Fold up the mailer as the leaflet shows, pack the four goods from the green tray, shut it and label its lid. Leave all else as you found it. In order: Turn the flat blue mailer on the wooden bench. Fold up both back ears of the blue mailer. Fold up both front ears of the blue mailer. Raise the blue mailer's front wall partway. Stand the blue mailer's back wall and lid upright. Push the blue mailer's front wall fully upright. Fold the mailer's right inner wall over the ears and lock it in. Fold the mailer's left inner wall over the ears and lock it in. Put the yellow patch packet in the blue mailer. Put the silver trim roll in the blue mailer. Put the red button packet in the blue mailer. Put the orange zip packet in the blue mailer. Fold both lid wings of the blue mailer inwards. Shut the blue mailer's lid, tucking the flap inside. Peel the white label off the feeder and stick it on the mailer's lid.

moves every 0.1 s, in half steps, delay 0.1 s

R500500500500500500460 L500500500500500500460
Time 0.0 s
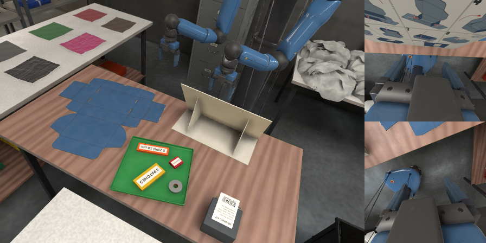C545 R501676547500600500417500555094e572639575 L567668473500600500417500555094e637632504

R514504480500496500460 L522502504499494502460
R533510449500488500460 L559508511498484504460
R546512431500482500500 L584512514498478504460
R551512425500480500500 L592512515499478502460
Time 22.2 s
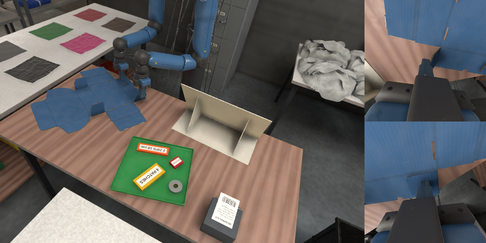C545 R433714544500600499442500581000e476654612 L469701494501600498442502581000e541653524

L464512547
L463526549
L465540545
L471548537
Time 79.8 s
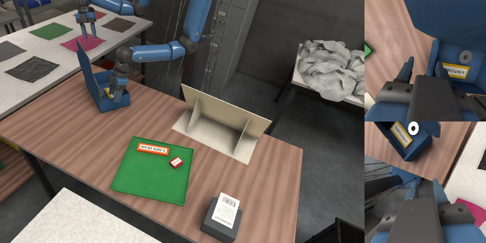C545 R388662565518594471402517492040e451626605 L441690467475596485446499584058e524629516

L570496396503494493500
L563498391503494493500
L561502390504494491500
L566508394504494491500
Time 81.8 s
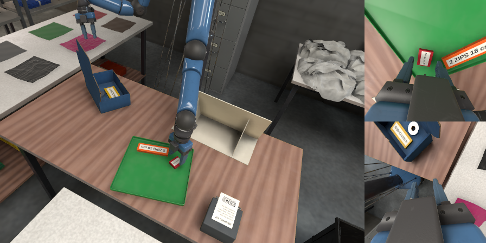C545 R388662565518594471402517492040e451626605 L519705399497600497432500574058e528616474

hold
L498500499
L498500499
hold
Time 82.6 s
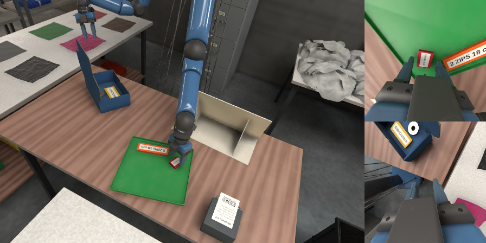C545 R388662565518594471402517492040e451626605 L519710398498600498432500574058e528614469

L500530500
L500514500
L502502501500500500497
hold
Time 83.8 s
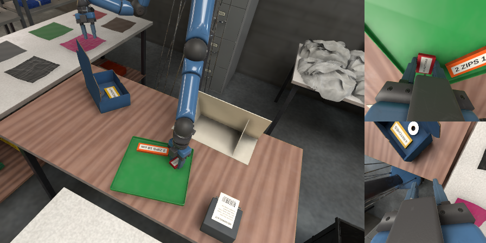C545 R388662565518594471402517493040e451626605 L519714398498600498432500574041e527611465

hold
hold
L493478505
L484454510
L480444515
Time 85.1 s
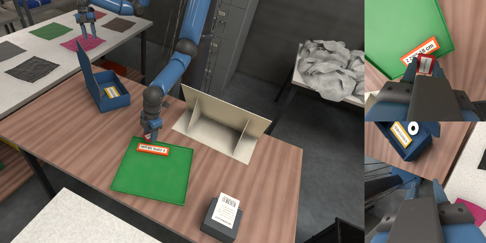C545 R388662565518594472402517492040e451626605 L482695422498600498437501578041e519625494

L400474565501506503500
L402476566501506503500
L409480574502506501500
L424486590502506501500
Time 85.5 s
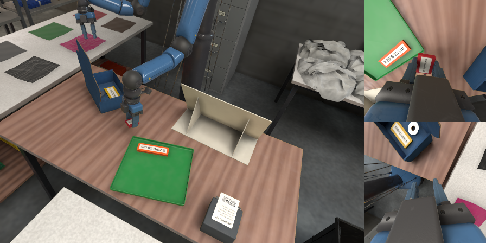C545 R388662565518594472402517493040e451626605 L461690437498600498441500581041e514625499

L438492601500506500500
L443498606500506500500
L439502604502506501500
L433504599502504501500
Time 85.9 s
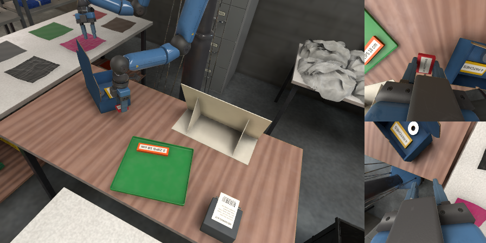C545 R388662565518594472402517492040e451626605 L447689459498600498445500583041e513627507

L426508595502504501500
L421508591
L419508590
L419508590
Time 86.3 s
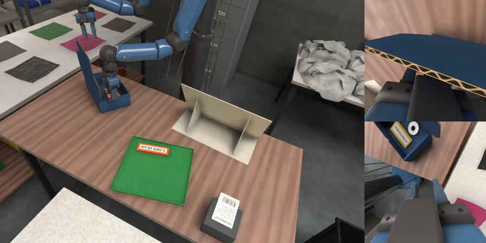C545 R388662565518594472402517493040e451626605 L430691480498600498446500584041e505625510

L432504572
L468500535
L492500507
hold
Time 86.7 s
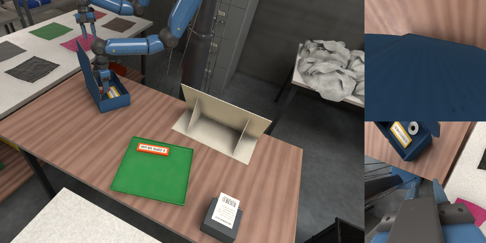C545 R388662565519594471402517492040e451626605 L421692490498600499446500584041e499623511

hold
hold
L500538500
L500576500
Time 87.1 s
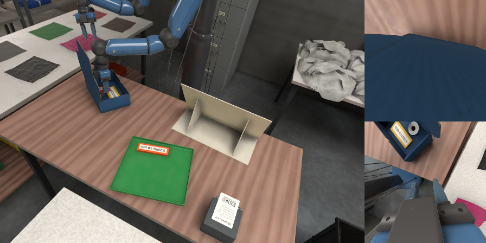C545 R388662565518594472402517493040e451626605 L421695489498600499446500584041e498623511

L500590500
L500584500499500502500
L502562501
L502536501500500500508
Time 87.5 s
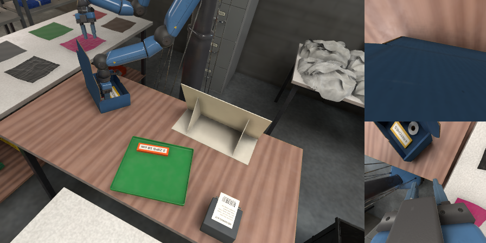C545 R388662565518594472402517493040e451626605 L421713489498600499446500584041e493620510

L500514500
hold
hold
hold
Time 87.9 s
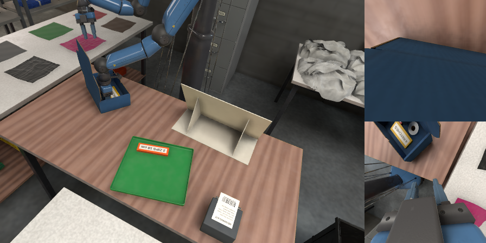C545 R388662565518594471402517493040e451626605 L421714489498600499446500584049e491619509

hold
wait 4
L502454501
L500408500500500500511
L507392495
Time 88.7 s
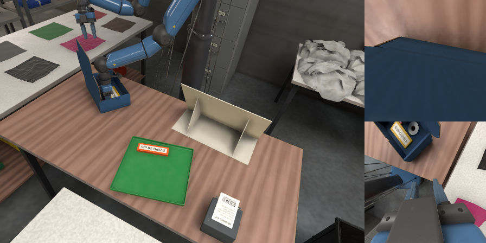C545 R388662565519594472402517492040e451626605 L421708489497600499446500584049e496622511

L517394484
L540428457500500500500
L565472429
L579496414
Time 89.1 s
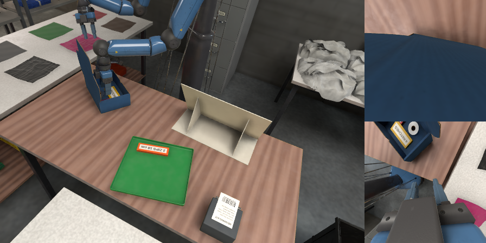C545 R388662565518594471402517492040e451626605 L428689483497600499446499584060e506625510

L579500409501502498500
L577498408500512496500
L573496406499522493500
L564504404500528491500
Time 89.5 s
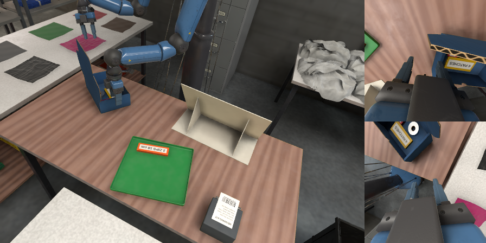C545 R388662565518594471402517492040e451626605 L445689463499600499451500587060e512626507

L556514401502530490500
L553526399501530489500
L556536401501532489500
L568536413501532489500
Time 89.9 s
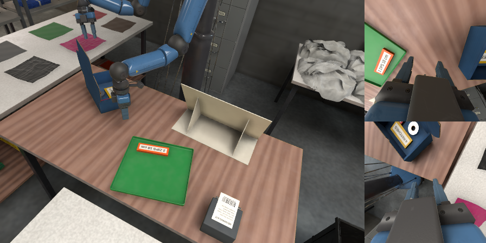C545 R388662565518594471402517493040e451626605 L458693441506600501472501596060e509623496

L584530425500530491500
L594526434500528491500
L595526435500528491500
L594526434502530492500
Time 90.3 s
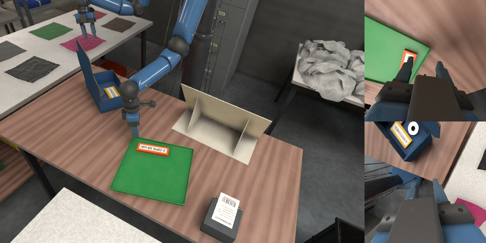C545 R388662565518594471402517492040e451626605 L476700425512599500495501600060e512621489

L592526437502530490500
L560518458501520494500
L524506483
hold
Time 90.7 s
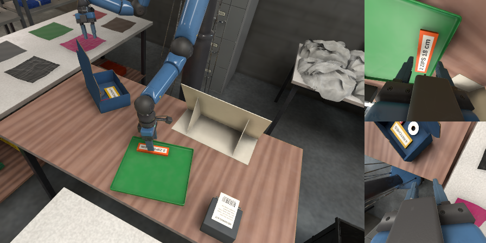C545 R388662565518594472402517493040e451626605 L492705414517599499512499599060e515619483

hold
hold
hold
L498526499498500499500
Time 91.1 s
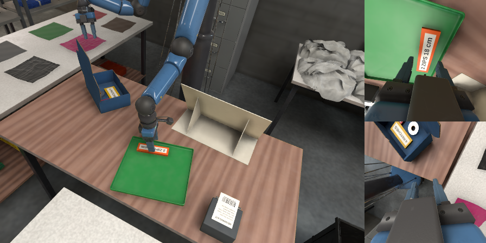C545 R388662565518594471402517492040e451626605 L492705414517599499512499599060e514620483

L497548501498500499497
L497544501498500499500
L498528499
L500514500
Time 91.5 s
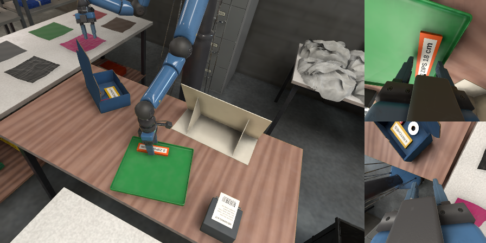C545 R388662565518594472402517493040e451626605 L492713414518598498512500599060e512617479

hold
L502500501500498500497
hold
L500500500500500500497
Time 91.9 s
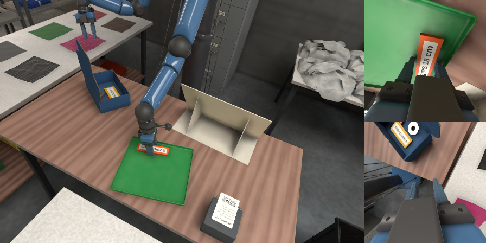C545 R388662565518594471402517492040e451626605 L492714414518598498511500599054e512616478

hold
L500500500500500500497
hold
L500498500500500500497
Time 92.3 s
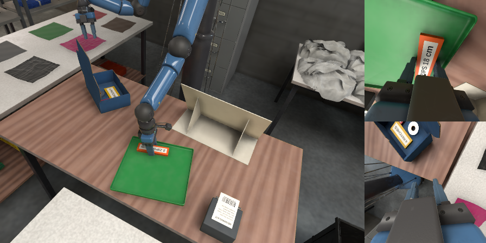C545 R388662565518594472402517493040e451626605 L492714414518598498512500599048e512616478

hold
L500500500500500500497
hold
hold
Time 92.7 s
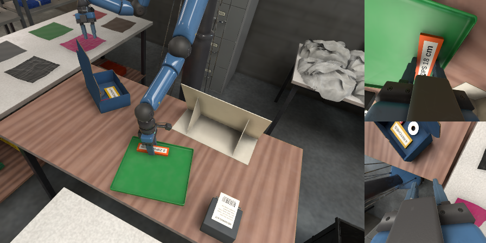C545 R388662565518594471402517492040e451626605 L492714414518598498512500599043e512616478

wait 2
L489464508500504500500
L476428517500510500500
L451430537500520500500
L423454554500530500500
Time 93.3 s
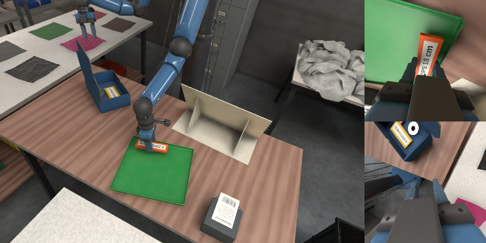C545 R388662564518594472402517492040e451626605 L488705417518598497517500599043e513621487

L407470564500536500500
L405476565500536500500
L408476567500536500500
L411472571500538500500
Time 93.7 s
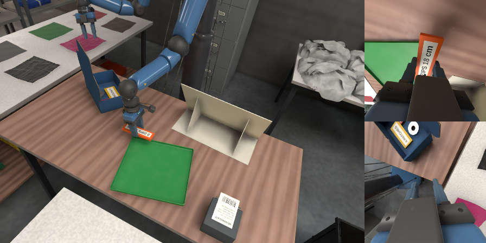C545 R388662565518594472402517493040e451626605 L468698431516598492542501591043e509623495

L427468583502538501500
L448462595502538501500
L465470605502538501500
L473484611500536500500
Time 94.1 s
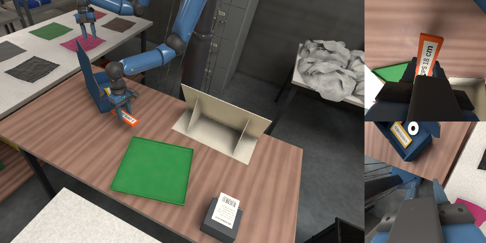C545 R388662565518594472402517492040e451626605 L453691449513598487567501575043e511626506

L473496613500534500500
L469504612503532499500
L459508609503522499500
L450508605502510501500
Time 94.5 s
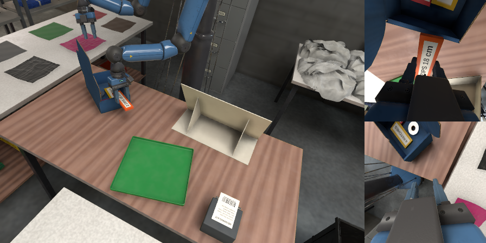C545 R388662565518594472402517492040e451626605 L447690474511598485583500556043e514628514

L443506601
L438506601
L437506600
L437506599
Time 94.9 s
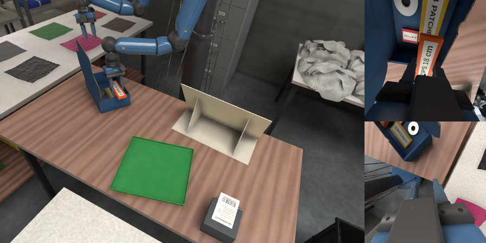C545 R388662565518594472402517493040e451626605 L434692497510598484584500554043e505625518

L457504568
L483502527
L498500504
hold
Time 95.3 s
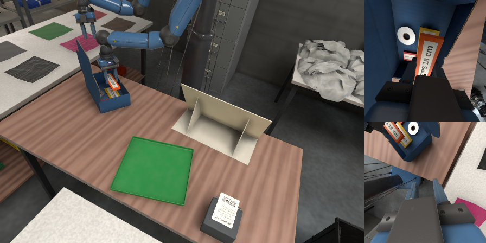C545 R388662565519594471402517492040e451626605 L426693508510598485584500554043e500624520

hold
hold
L498530499
L500560500
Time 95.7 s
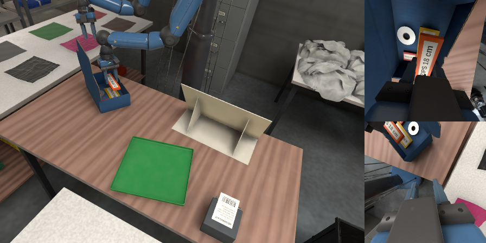C545 R388662565518594472402517492040e451626605 L426693508509598485584500554043e499623520

L500568500
L501564498
L503550499
L502532501502500501508
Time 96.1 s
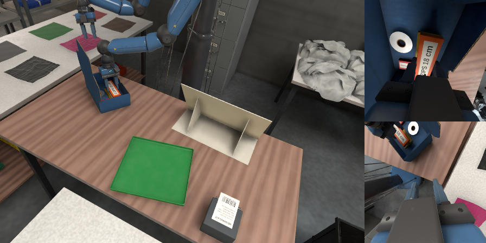C545 R388662565518594472402517493040e451626605 L426708508510598485584500554043e495622519

L500516500
hold
L500498500
hold
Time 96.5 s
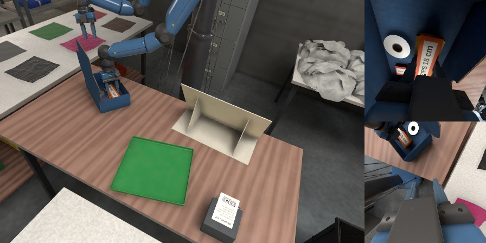C545 R388662565518594471402517492040e451626605 L426711508510599486584500554051e494621519

hold
hold
hold
R497490488492494498500 L501450503
R495482473485488499500 L503402499500500500489
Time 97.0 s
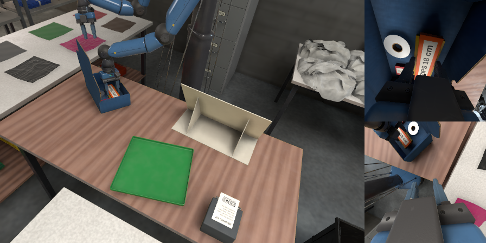C545 R388661564520593470402517490040e450626604 L426707508510599486584500554051e496622519

R493480468482486500500 L510390485505500504500
R491478467482486500500 L516400466512500508500
R490478469480486499500 L522416440523500513500
R490480469480486499500 L529430416530500516500
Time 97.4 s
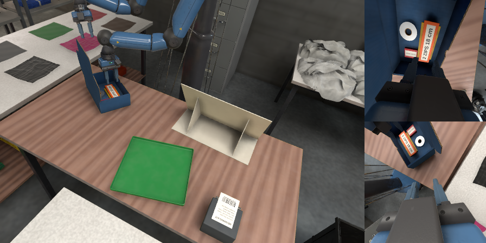C545 R386657557524588459404515478040e446624603 L429685501503600495584500554040e506626516

R489482468482486500500 L533436407533500520500
R486482469482486500500 L533436407534500521500
R483482470482486500500 L533438407534500521500
R482484472480486499500 L533438407533500520500
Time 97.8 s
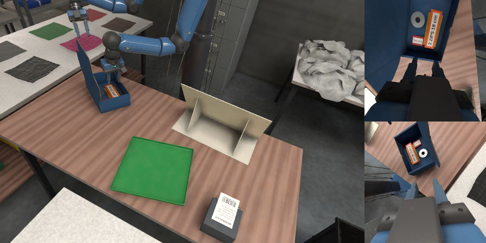C545 R383653550529582450407512465040e441622602 L437671481487597521584500554040e512627509

R482486472480486499500 L532436409533500520500
R480486473482488500500 L528436409534498523500
R478486472482488500500 L513436413534496527500
R478486472482486500500 L490438420535494530500
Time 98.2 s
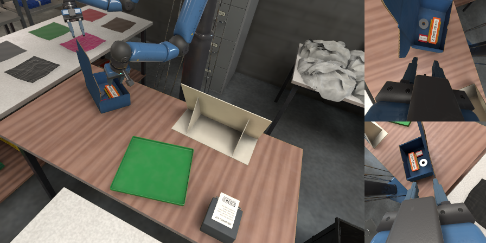C545 R379650543535574442411506455040e434619600 L442657461469584544583502555040e511623495

R478486472482486500500 L449446440535500523500
R479488474482488500500 L420456464535506515500
R485494486489492499500 L438474486523504509500
R493498497
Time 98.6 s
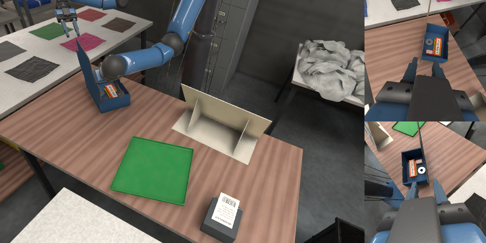C545 R374648538540567438416501446040e427614598 L430648451460567563584500554040e501613479

L500498504500500500500
hold
L504498502
hold
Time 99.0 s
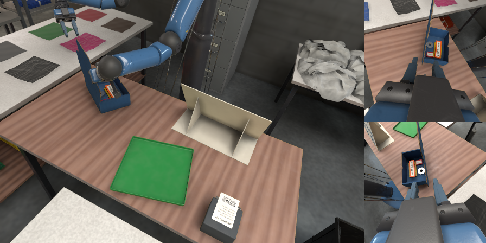C545 R375647538540567437416500446040e427614598 L430647452460567563584500554040e501613479

L498504499
hold
hold
hold
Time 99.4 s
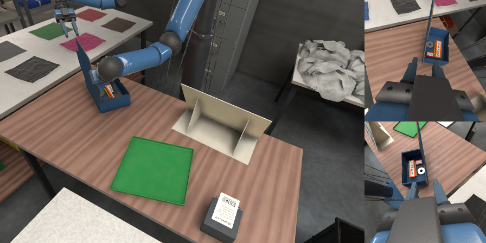C545 R374648538540567438416501446040e427614598 L430648451460567563584500554040e501613479

hold
L502500501
R502508501e502508501 L500510500e500508500
R500524500e502524501 L498526499e498522499
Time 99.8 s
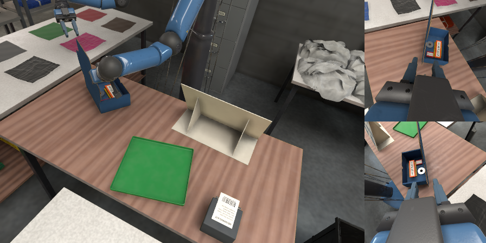C545 R375648538540567438416500446040e427615598 L430649452460567563584500554040e501614479

R500540500e500538500 L498540499e500536500
R498550499e500542500 L500548500e500542500
R500550500e500542500 L500550500e500542500
R500542500e500542500 L502544501e500540500
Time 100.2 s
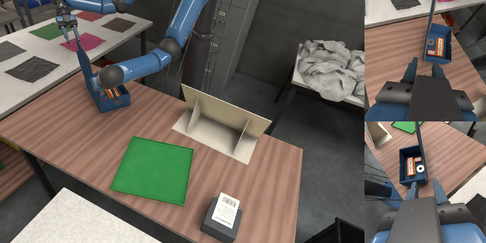C545 R374659538541567438416501446040e427623598 L430659451460567563584500554040e501622479

R502538501e500540500 L502538501e500540500
R500536500e500540500 L502536501e500540500
R500532500e500540500 L500532500e500540500
R500520500e500534500 L500520500e498534499
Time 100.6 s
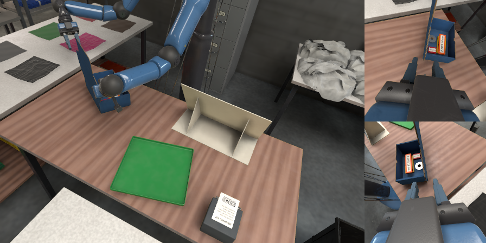C545 R374667538540567438416501446040e427632598 L430667452460567563584500554040e501631479

hold
hold
hold
hold
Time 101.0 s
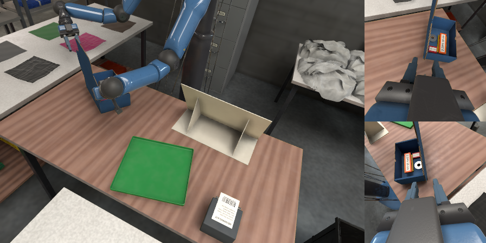C545 R374668538540567437416501446040e427634598 L430668451460567563584500554040e501633479

hold
R516530472 L483528525501500498500
R531558448501500498478 L469554552501500498478
R534558447 L467558555
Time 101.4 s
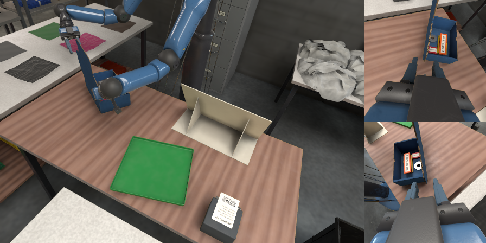C545 R378674533541567438416501446040e429635596 L426674457461567563584499554040e500635482

R526544459500500500460 L474542541500500500460
R516524476 L487524523
hold
hold
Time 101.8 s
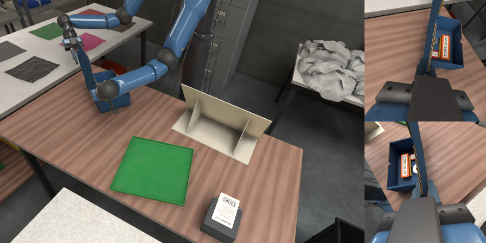C545 R382680527541567438416501446007e431636594 L423680463461567563584499554006e499635484

hold
hold
R502500501500504500500 L501500503500496500500
R507500503502522501500 L506502505500478500500
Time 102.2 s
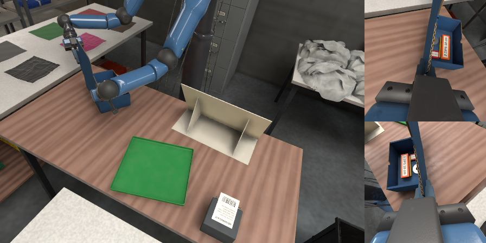C545 R382680527540567437415501447006e432636594 L423680463460567563584499555006e500636485

R513500506502542501500 L511502510498458499500
R519500507502550501500 L515502514498448499500
R519500507502552501500 L515502516500448500500
R519500502502552501500 L510502516501448498500
